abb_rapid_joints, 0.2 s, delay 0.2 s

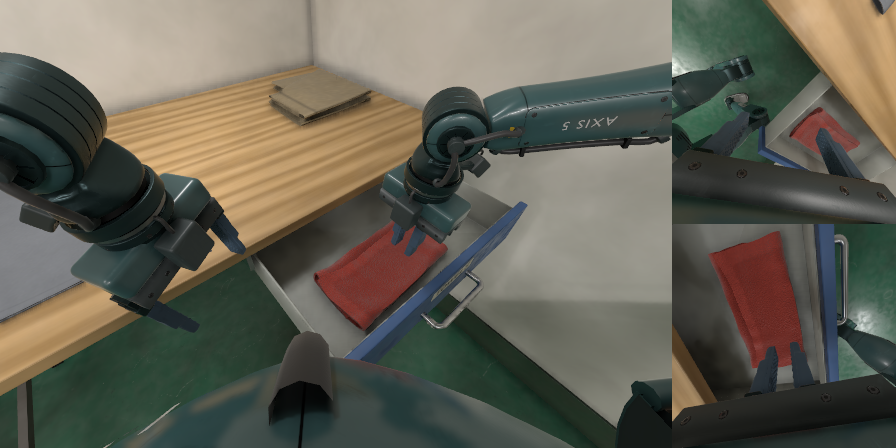R joints 112 44 -112 121 -83 73 128, 389 -145 837, 7 5 -100, -80 -59 -8, 18. L joints 139 45 -121 140 -68 60 147, 297 123 903, 11 -16 -98, 89 -42 17, 90. Torso joints 254. Base. Head -5 46. Camera 110 -7 1182, 69 -6 -72, -9 -100 0
T_ROB_R: MoveAbsJ [112.2,43.6,-112.1,121.4,-82.5,72.7,128.0], vmax, fine, tool0;
T_ROB_R: g_MoveTo 18.0;
T_ROB_L: MoveAbsJ [139.5,45.0,-121.4,139.7,-67.6,60.3,146.8], vmax, fine, tool0;
T_ROB_L: g_MoveTo 90.3;
Set_torso [253.6];
Set_base [0.0,0.0,0.0];
Set_head [-5.0,46.1];

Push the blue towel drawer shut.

T_ROB_R: MoveAbsJ [115.9,57.0,-113.9,128.8,-83.2,76.4,124.2], vmax, fine, tool0;
T_ROB_R: g_MoveTo 24.0;
T_ROB_L: MoveAbsJ [139.5,45.0,-121.3,139.6,-67.5,60.4,146.9], vmax, fine, tool0;
Set_head [-5.1,46.1];
